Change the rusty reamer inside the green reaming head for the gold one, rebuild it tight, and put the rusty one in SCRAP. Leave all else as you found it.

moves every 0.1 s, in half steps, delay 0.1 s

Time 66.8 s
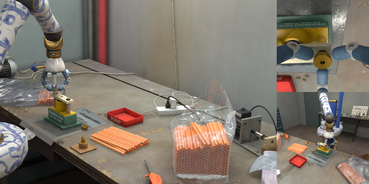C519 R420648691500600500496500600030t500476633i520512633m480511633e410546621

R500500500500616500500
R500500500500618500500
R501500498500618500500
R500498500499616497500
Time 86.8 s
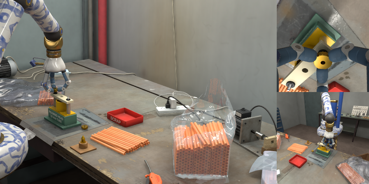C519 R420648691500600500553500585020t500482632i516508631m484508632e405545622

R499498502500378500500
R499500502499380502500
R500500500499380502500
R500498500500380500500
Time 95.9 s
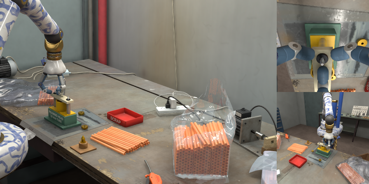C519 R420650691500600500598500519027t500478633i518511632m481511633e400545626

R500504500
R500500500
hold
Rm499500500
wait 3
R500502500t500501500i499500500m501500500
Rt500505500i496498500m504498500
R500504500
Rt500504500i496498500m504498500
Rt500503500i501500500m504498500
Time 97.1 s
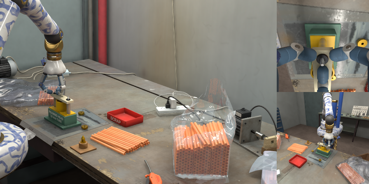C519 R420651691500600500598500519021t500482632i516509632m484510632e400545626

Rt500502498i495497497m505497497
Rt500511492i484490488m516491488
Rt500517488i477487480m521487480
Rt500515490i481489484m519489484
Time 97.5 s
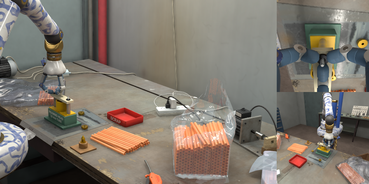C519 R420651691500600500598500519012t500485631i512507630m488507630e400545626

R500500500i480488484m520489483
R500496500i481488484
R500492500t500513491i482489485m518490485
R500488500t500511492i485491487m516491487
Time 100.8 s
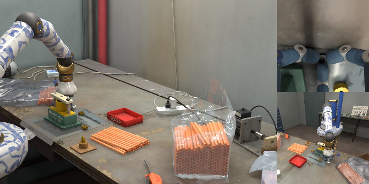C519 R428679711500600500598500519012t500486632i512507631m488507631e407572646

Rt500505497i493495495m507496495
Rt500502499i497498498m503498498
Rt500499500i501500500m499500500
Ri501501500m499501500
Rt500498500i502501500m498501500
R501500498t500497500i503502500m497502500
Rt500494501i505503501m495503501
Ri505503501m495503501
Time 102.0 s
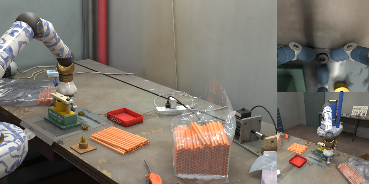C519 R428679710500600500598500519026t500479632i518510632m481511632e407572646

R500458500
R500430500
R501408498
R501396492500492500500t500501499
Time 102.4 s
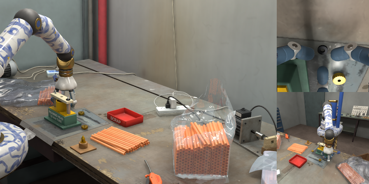C519 R428671710500600500598500519027t500477633i518511632m481511632e406568643

R504396480500482500500
R510406458500466500500
R515420437497450501500
R517442416497434501500
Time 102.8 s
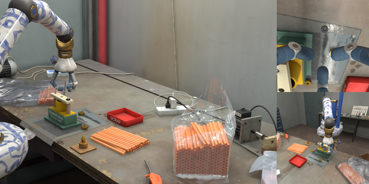C519 R429650706501600501595499531027t500478632i518511632m481511632e405555635

R520466404499424502500
R523484397500418500500
R523494397500418500500
R516504413497430501500
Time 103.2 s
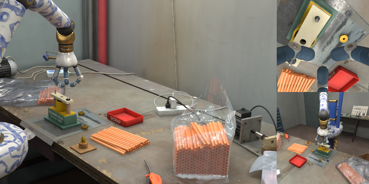C519 R433641687501600501567499574027t500478632i518511632m481511632e407542618

R513514436497448501500
R507514464497470501500
hold
hold
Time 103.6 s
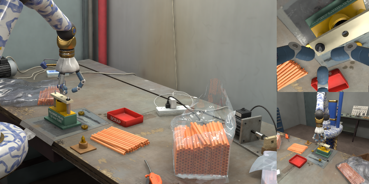C519 R436643673500600501533499594027t500478632i518511632m481511632e408538609

R500500500500500500500
hold
hold
R500518500
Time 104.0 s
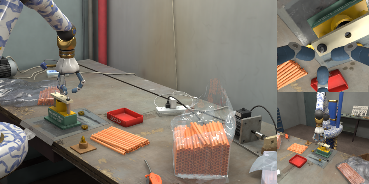C519 R436643672500600501532499595027t500478632i518511632m481511632e408538609

R500536500
R498540499
R498530499
R499516497
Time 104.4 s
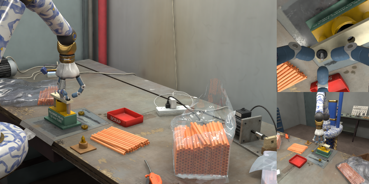C519 R436649672500600500532500595027t500478632i518511632m481511632e410540611

hold
Ri501500501
Rt500499501m499500501
hold
R500502500i501501501m499501501
Rt500502501i499499501m501499501
Rt500504501i496498501m504498501
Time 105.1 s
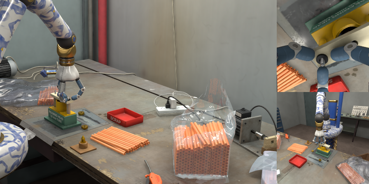C519 R436651672500600501532499595026t500478632i518511632m481511632e410540612

R502504501t500502501
Rt500499500i496498500m504498500
Rt500503498i495497497m505497497
Rt500513492i484491487m516491487
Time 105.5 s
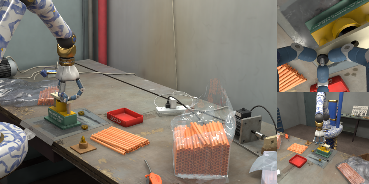C519 R436651672500600501532499595019t500481632i515508632m485509632e411540612

Rt500521486i476486477m524486477
hold
Ri477487477m523487477
Rt500518487i477486477m524486477
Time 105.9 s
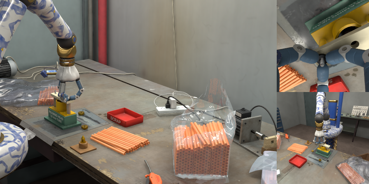C519 R436651672500600500532499595012t500485630i511507630m488507630e411540612

Rt500516488i479487479m522487479
R500498500t500515490i480488482m521488482
R500494500t500513491i482489484m519489484
R500488500t500512492i483490485m518490485
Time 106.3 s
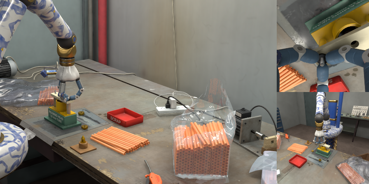C519 R436651672500600500532500595012t500485631i511507631m488507631e411540612

R500482500t500511492i485491486m516492486
R500476500t500509494i487492489m515493488
R501476498i488493490m514493489
R501484498t500508495m513494490
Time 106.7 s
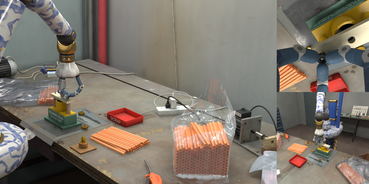C519 R436647672500600501532499595012t500485631i511507631m488507631e410539611

Ri489493491
Rt500507495
Ri490494491
Rm512495491
hold
R499498497
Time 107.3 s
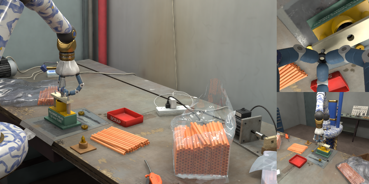C519 R436646672500600500532499595012t500485631i511507631m488507631e409538610

R503488488500498500500t500508495i489493491m513495490
R509482474500492500500
R519496447500484500500
R526518426500480500500
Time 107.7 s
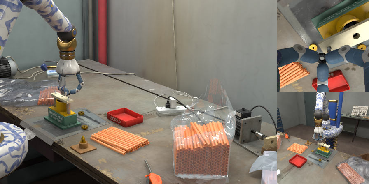C519 R437643668500600501528499596012t500485631i511507631m488507631e408537607

R529538419500478500500
R527552422500478500500
R522568435500482500500
R515580450498486499500
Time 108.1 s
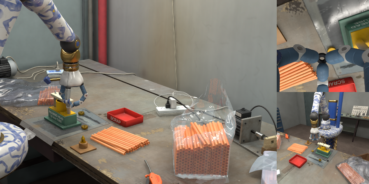C519 R443652652500600501513499599012t500485631i511507631m488507631e410535601

R508588473498492499500
R502592490500496500500
R500580496
R499562497
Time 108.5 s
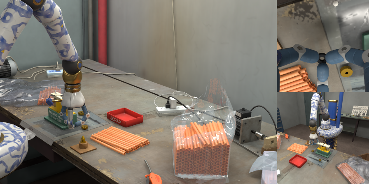C519 R445671647500600500508500600012t500485631i511507631m488507631e419541606

R500540500
R500524500
R500510500
hold
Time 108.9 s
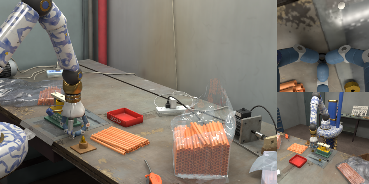C519 R445679647500600501508499600012t500485631i511507631m488507631e423547611

R500500500
hold
hold
R500502500
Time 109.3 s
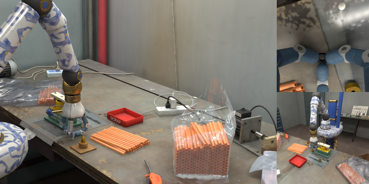C519 R445679647500600501508499600012t500485631i511507631m488507631e423547611

hold
R500500500i488493490m514495489
hold
hold
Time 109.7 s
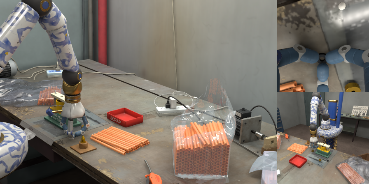C519 R445679647500600501508499600012t500485631i511507631m488507631e423547611

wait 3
Ri489494491m513495490
Rt500503498i495497496m506498496
R500498500t500499500i500500501m500500501
Ri501501500m499501500
Rt500498500i502501500m498501500
Rt500496500i505503500m496502500
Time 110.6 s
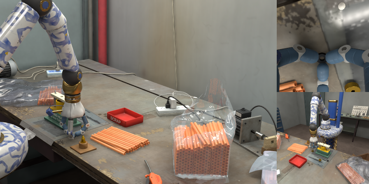C519 R445679647500600501508499600012t500484631i511507631m488507631e423547611

Rt500490501i510505501m491505501
Rt500486502i514508501m487508501
Rt500486505i514508505m486508505
Rt500491503
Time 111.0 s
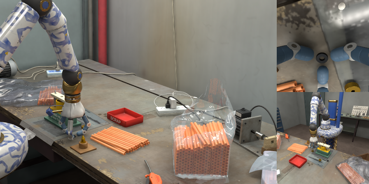C519 R445679647500600501508499600032t500474632i520512632m480511632e423547611

Rt500494503m494503503
Rt500496502i504502502m495503502
Rt500497501i505502502m495503502
R500488500t500497501i505503502m495503502
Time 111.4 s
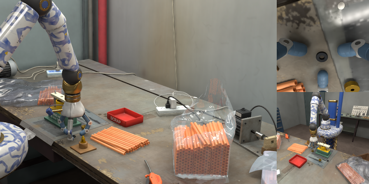C519 R445678647500600501508499600049t500466635i528516635m472516635e423546611

R500466500
R500434500t500500501i501501501m499501501
R502408501i499500500m501499500
R498396510500506500500
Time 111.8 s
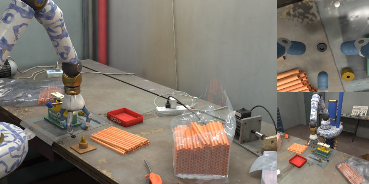C519 R445669647500600501508499600057t500464636i532518637m468519637e420543607

R491396520499512502500
R483406538497524501500i499499500
R476418559497536501500
R467442580499548502500
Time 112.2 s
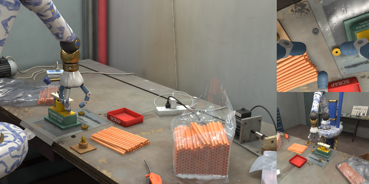C519 R442648652501600500520500598055t500465636i531518637m469518637e410534600

R462466592499556502500
R459484598500560500500
R458494600500562500500
R465504585500552500500
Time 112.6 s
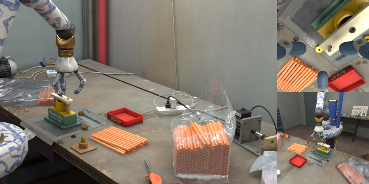C519 R434641672500600500557500582054t500465636i530517637m469518637e406536607

R475514563500540500500
R485512535503524499500
R494506513
hold
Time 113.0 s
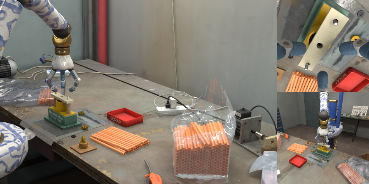C519 R429643683500600500576500565054t500465636i530517637m469518637e405541617

hold
R500500500
hold
hold
R500514500
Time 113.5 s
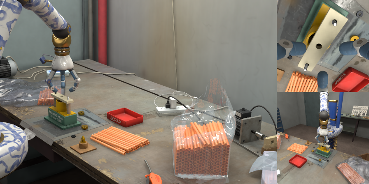C519 R429643683500600500576500565054t500465636i530517637m469518637e405541617

R501532503
R501540503
R500534500
R501522498
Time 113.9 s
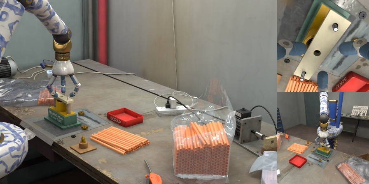C519 R430650684500600500576500565054t500465636i530517637m469518637e406543619

hold
R500502500
hold
hold
R500502500t500501500i499500499m501500499
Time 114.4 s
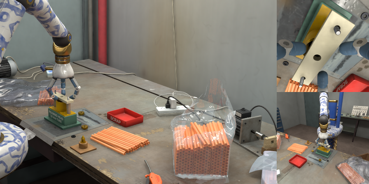C519 R430652684500600500576500565054t500465636i530517637m469518637e407544620

R500504500t500506496i495497496m506497496
R500504500t500512496i490494496m511494496
R500504500i491494497m510494497
Rt500497501i501501500m499501500
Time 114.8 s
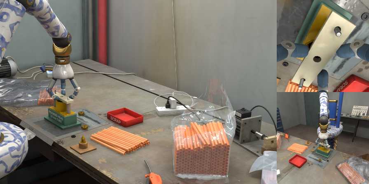C519 R429653683500600500576500565041t500470634i524514633m476514633e407544621

R502502501t500499500i500499499m499499499
Rt500504499i497497498m503497498
Ri494496497m506496497
Rt500507497i492495495m509495495
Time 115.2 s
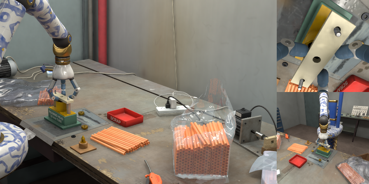C519 R430653684500600500576500565040t500469635i523514633m477514632e407544621

R500498500t500511494i491494495m509494495
R500488500t500512494m507494497
R500476500t500511494i496494498m503494498
R500464500t500510495i498493498m502493498
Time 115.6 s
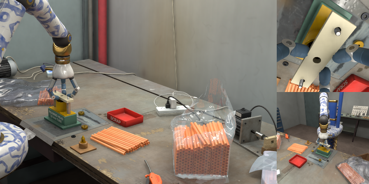C519 R430651684500600500576500565033t500470634i517514630m483514631e407544621

R500460500
R500472500
hold
hold
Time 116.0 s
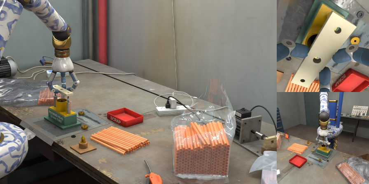C519 R429645683500600500576500565033t500470634i517514631m483514631e405542618

Ri499492498m501492498
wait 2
R494480508499494502500
R483464519499482502500
R459470539500456500500
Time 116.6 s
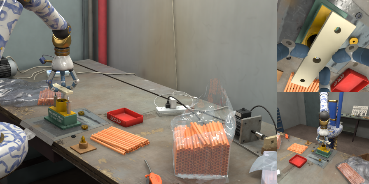C519 R429643685499600500574501567033t500470634i517513631m483513631e405541618

R438490558500434500500t500511495i500492498m500492498
R426510570500424500500
R425524572500424500500
R426538568500426500500
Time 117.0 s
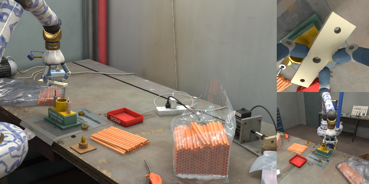C519 R416642697500600499535501594033t500470634i518513631m482513631e404544623

R433550562502430501500
R445568550502442501500
R459584539502458501500
R475596522502476501500
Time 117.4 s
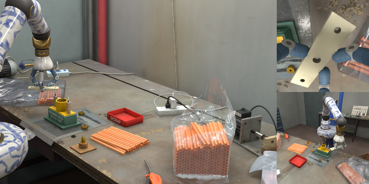C519 R403654709500600499489501599033t500470634i518513631m482513631e403555635

R490600509502490501500
R498590499
R501574498
R501550498
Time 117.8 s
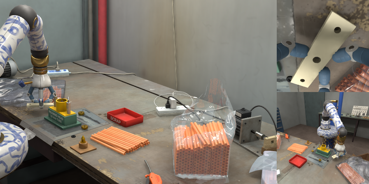C519 R401673711500600499482501598033t500470634i518513631m482513631e404566643

R500528500
R500512500
hold
Rt500510496i495494497m505494497
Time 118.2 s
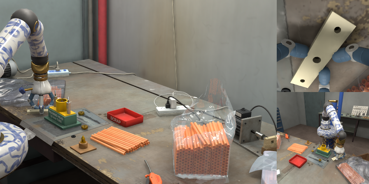C519 R401679711500600500482500598033t500470633i518513631m482513631e404569645

hold
R500500500
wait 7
Ri496494497m504495497
Rt500505498i498497498m502497498
Rt500500501i500500501m500499500
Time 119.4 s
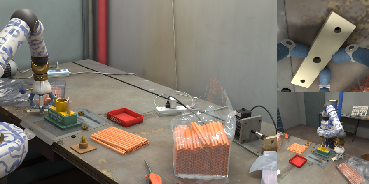C519 R401679711500600500482500598032t500470633i517513631m483514631e404569645

Rt500499500i501500500m499500500
Rt500498502i502501500m498501500
Rt500497504i502501500m498501500
Rt500496506i503501500m497501500
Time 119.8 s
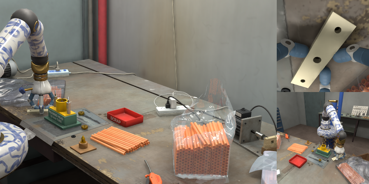C519 R401679711500600500482500598035t500469633i518515632m482515631e404569645

Rt500491508i511504504m488504504
Rt500490506i514504505m486504505
Rt500490504i511502504m489502504
Rt500490502i504500501m496500502
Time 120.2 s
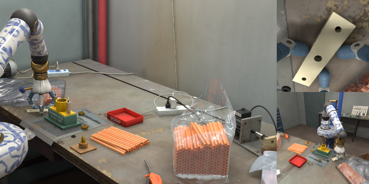C519 R401678711500600500482500598048t500469637i527518635m473518635e404569645

Rt500492500i500499500m500499500
Rt500490501
R502494496t500493501m501499501
R502472496
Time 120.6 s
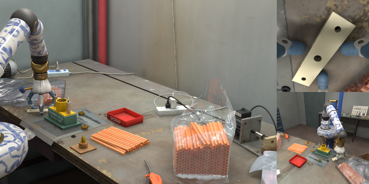C519 R401678712500600500482500598056t500463636i531518636m469518635e404569645

R504442495500506500500t500501500
R511414490500514500500t500503502
R522404479500526500500t500505501
R533406464500540500500t500505499
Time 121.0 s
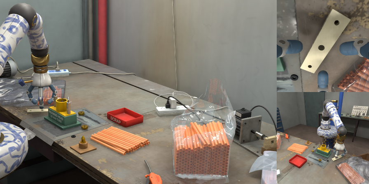C519 R402667710500600500487500599057t500460638i531518636m470518637e403563641

R542418453498554499500
R554430443498566499500
R561444435498576499500t500501499
R565454430500582500500
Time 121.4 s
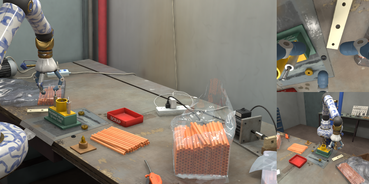C519 R410650701500600500523500597054t500465637i531518636m470518637e403549630

R566460429500584500500
R569464428497586501500
R570472426497586501500
R570484426498588499500
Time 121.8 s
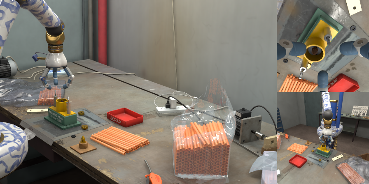C519 R424641686500600501575500566054t500465636i531518636m470518637e402540618

R556504437498572499500
R535526461498546499500
R517528481498522499500
R507514494
